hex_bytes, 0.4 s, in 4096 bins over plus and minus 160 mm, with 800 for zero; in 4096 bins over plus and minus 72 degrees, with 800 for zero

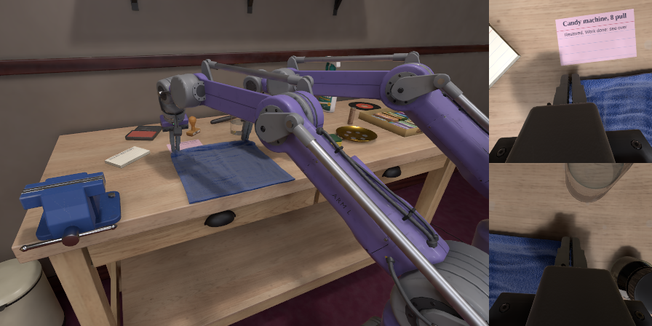R 8 398 949, -15 93 35, 92 0 40, 3. L -236 399 844, -15 93 34, 91 0 41, 4. Camera 1307, 1 47 88, 100 -1 0

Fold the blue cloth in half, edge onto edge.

7DB800676800800800FFF7D4805674800800800ED8
